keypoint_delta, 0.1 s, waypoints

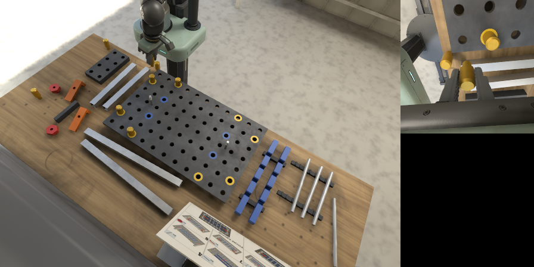R -157 694 738, -15 99 9, -55 -1 -84, 23. Base. Camera 807, 6 87 49, 100 -7 0

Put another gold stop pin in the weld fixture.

R553478466488501482513501520 B500500500
